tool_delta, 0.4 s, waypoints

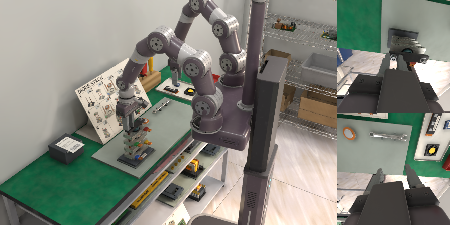R 40 1121 2017, 0 100 1, 30 -1 95, 63. L -181 1109 1578, 1 100 0, 57 0 82, 23. Base. Camera 1324, 0 55 83, 100 0 0

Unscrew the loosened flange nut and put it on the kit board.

L500500500500500500477 B500500500
